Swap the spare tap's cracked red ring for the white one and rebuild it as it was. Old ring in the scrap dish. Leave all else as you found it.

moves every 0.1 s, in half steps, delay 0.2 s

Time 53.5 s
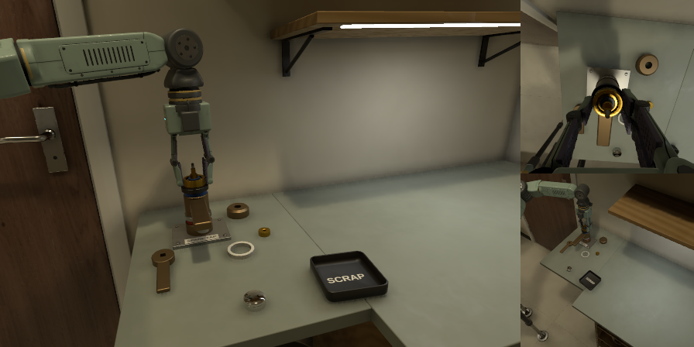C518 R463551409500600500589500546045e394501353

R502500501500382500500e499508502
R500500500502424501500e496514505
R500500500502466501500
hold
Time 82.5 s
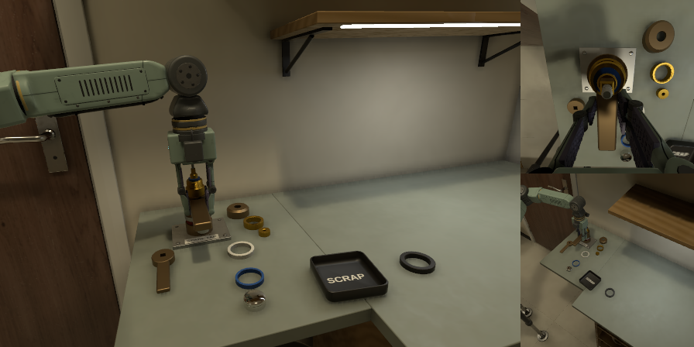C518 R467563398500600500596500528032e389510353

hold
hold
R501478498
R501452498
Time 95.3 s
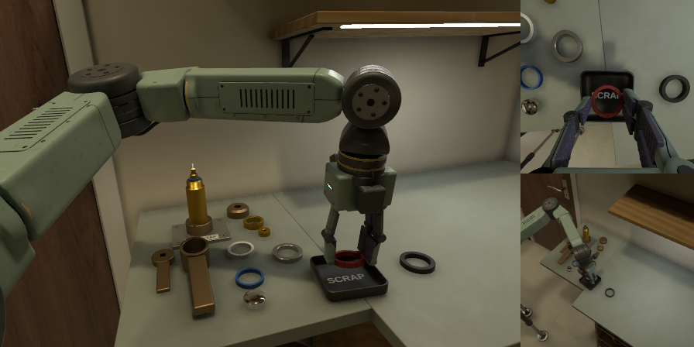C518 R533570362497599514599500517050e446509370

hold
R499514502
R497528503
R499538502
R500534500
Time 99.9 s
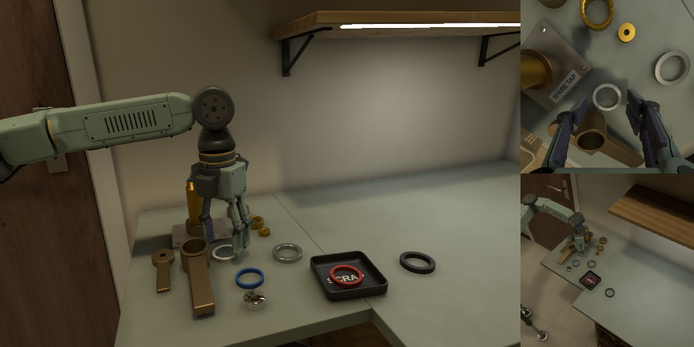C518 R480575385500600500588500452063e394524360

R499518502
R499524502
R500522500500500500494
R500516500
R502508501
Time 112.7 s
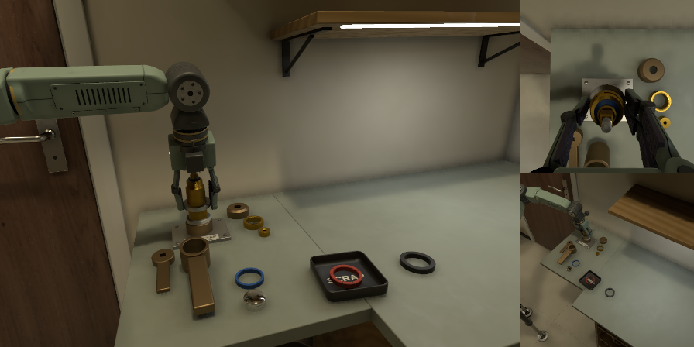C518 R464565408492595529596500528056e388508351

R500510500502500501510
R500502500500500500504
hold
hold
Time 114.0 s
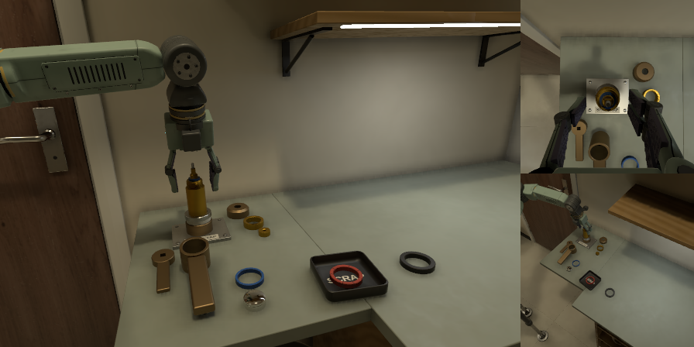C518 R464550406492596528596500528066e388504350

R518428401491498498500
R519482384491500498500
R520530380491500498500e484500485
R519574394491500498500e483520496
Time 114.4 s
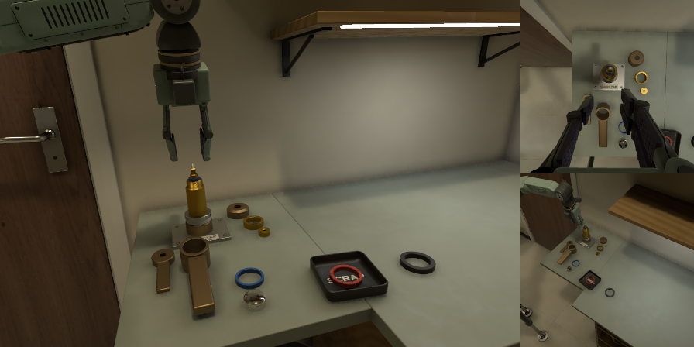C518 R467532390494597523596499528044e389493344

R515598412491498498500e485528506
R511618432491500498500e489538514
R509622451491500498500
R506600474
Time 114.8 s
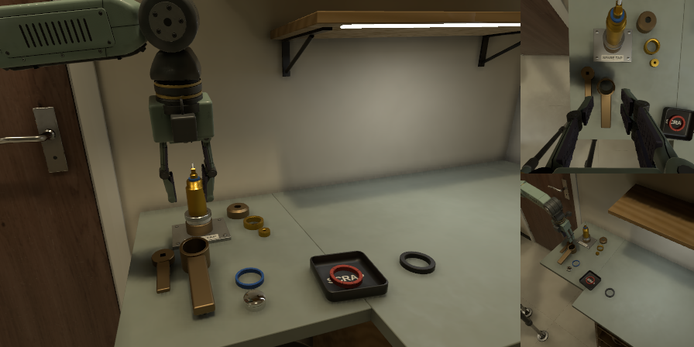C518 R470547369495598518596500529044e385495343

R503570487496500499500
R501538496
R498518499
hold
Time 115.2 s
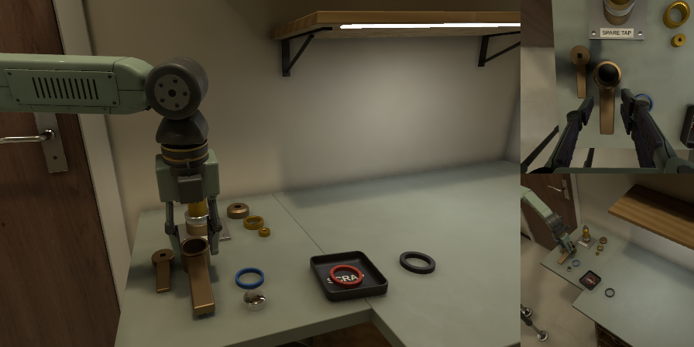C518 R471566364495599515596501529044e384502346

hold
hold
R500516500
R500534500
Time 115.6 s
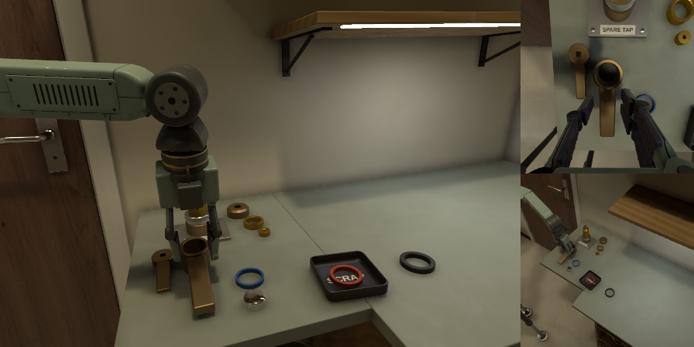C518 R471567364495599515596500528044e384503346

R500544500
R503540500500500500494
R501528498
R500514500
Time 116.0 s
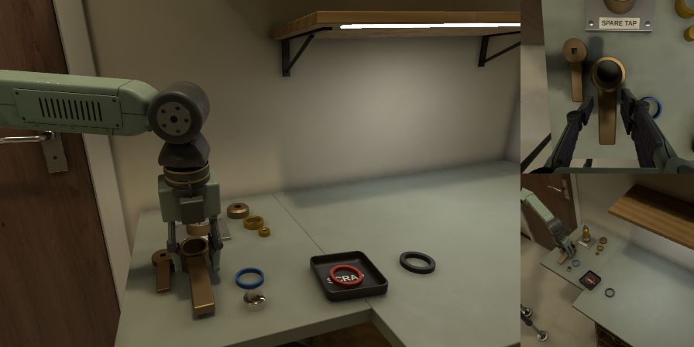C518 R471574365495599514596500529044e384505347

hold
hold
R500500500501500498462
hold
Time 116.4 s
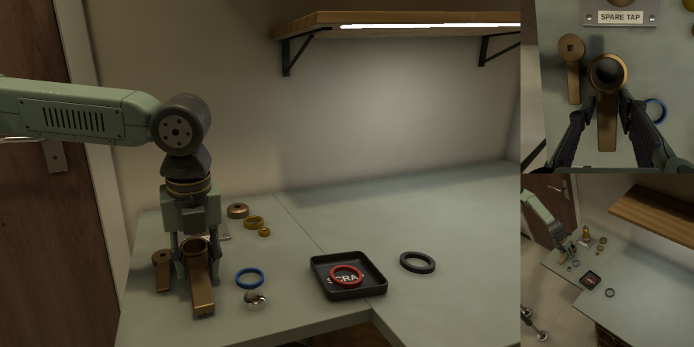C518 R471577364495599515596501529038e385506348

hold
hold
hold
hold
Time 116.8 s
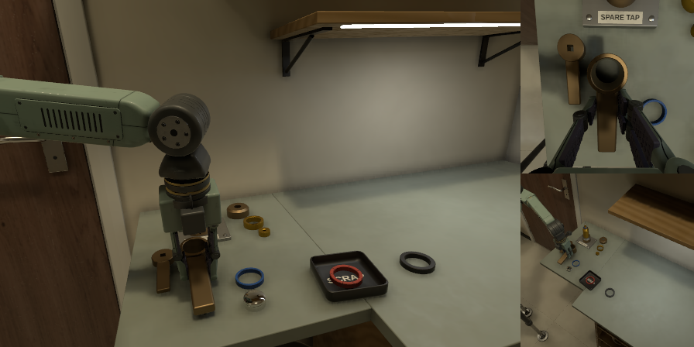C518 R471577364496599515596500529031e384506348

hold
hold
R500478500497500500500
R500450503
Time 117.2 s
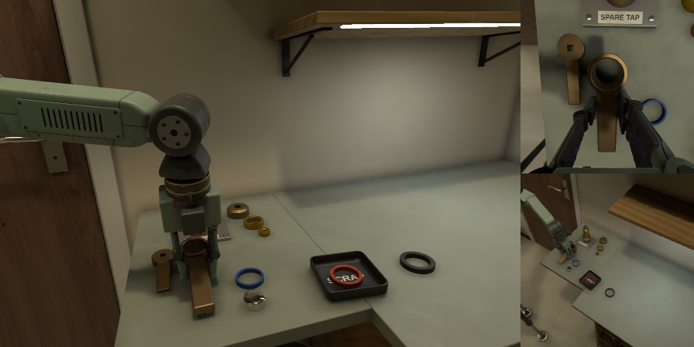C518 R471577364496599515596500529031e384506348

R501412508496500499500e496478486
R499386514494500498500e497474485
R496370530491500498500e503470487
R493372543491500498500
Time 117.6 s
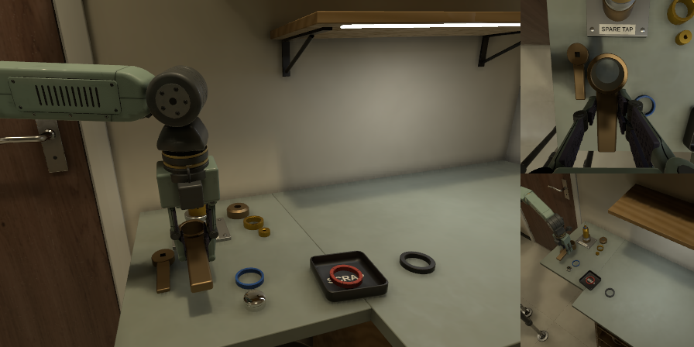C518 R471565365496599512596500528031e384504346

R492386563491500498500
R490396582491500498500
R486420600491500498500
R485446607493502497500
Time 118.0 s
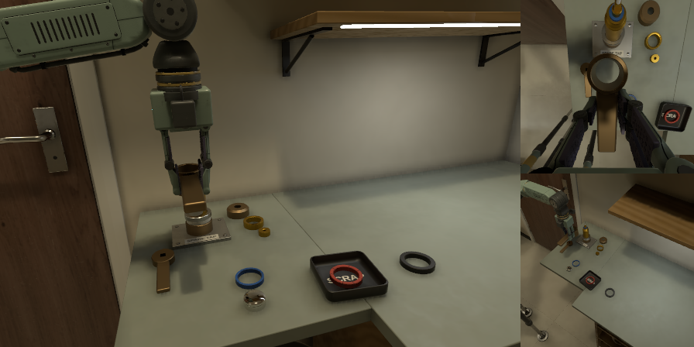C518 R470540376498600506596500528031e386498345

R486480590
R491504562500500500500
R495510532
hold
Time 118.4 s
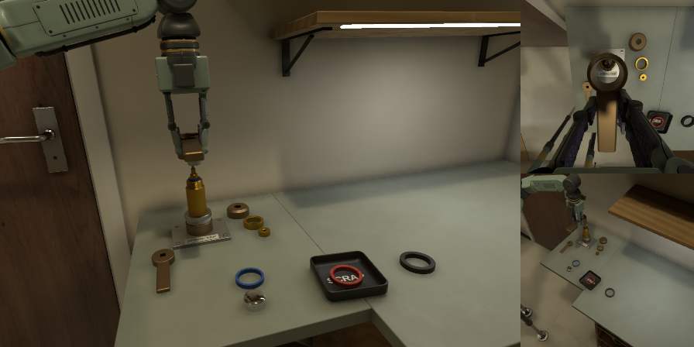C518 R467531395500600500596500527031e393496349

R500500500500500500500
hold
R500502500
R500516500
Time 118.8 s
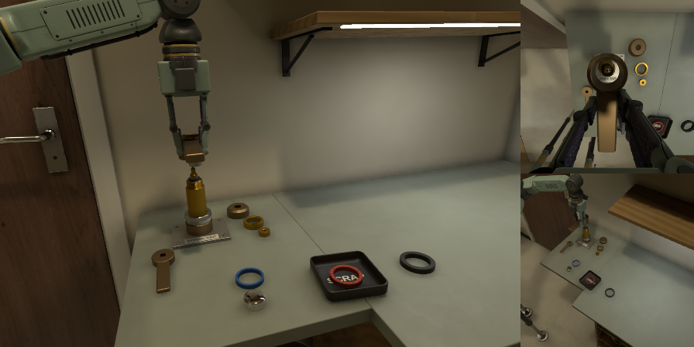C518 R467532397500600501596500528031e394497351

R500536500
R500552500e487530507
R500560500
R501564498
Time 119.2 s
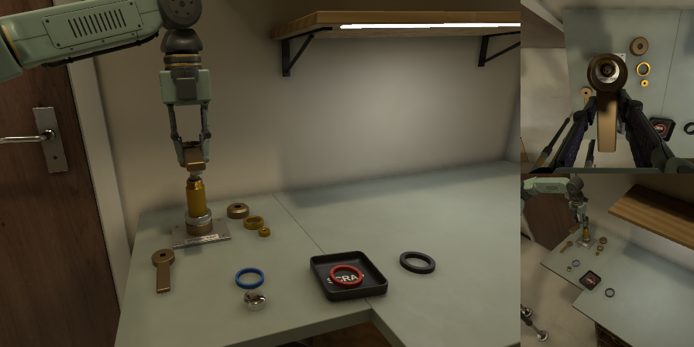C518 R467537397500600500596500528031e393499351

R500564500
R500562500
R498560499
R500556497
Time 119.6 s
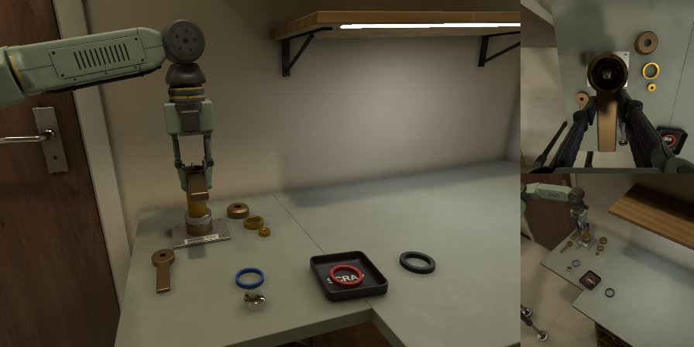C518 R467551398500600501596500528031e390505352

R501546498
R500528500
R500514500500500500510
R500502500500500500505
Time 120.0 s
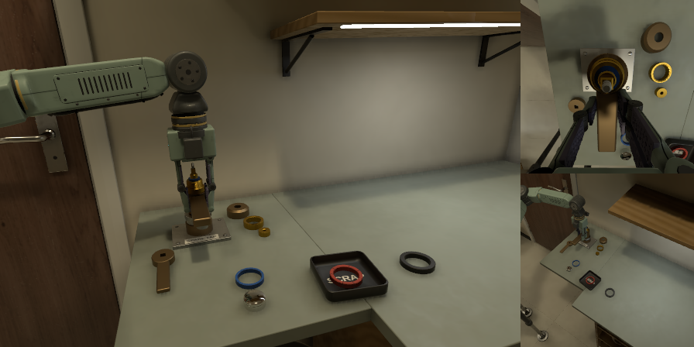C518 R467562397500600501596500528031e389510353

R500500500
hold
hold
hold
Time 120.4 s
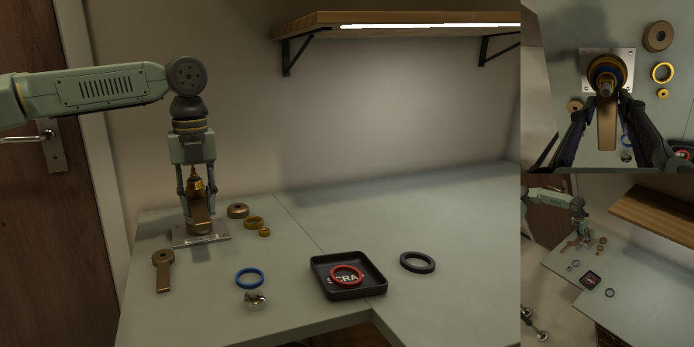C518 R467563397500600501596500528036e388511353

R500478500500500500508
R503456497
R514444483
R530450463
R554470433e521480506
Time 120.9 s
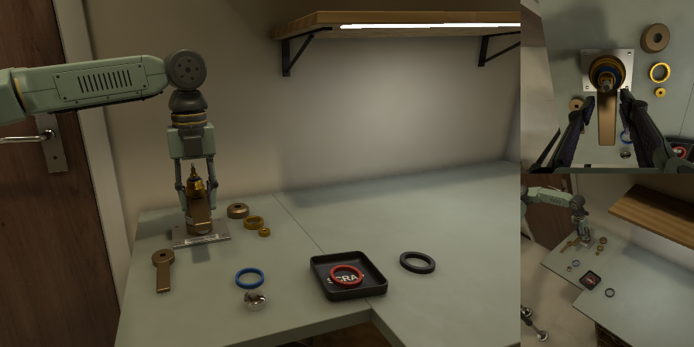C518 R467559397500600501596500528044e389509353

R574490408500500500516
R583520398
R581544401
R567576418
